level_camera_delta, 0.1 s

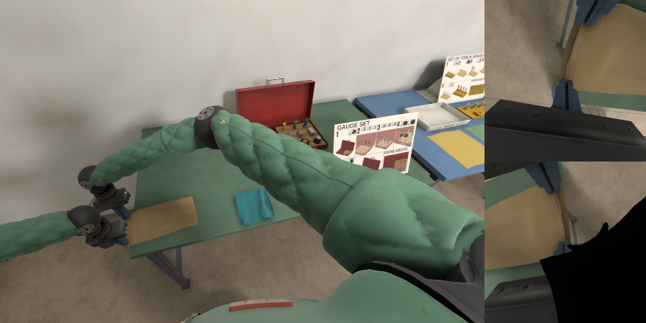R -469 771 372, 22 95 -24, -94 14 -30, 2. L -438 774 269, 14 99 4, 94 -15 30, 2. Base. Head -14 49. Camera 795, 1 76 66, 100 -1 0

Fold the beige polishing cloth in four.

R500500500500500500499 L500500500500500500515 B500500500
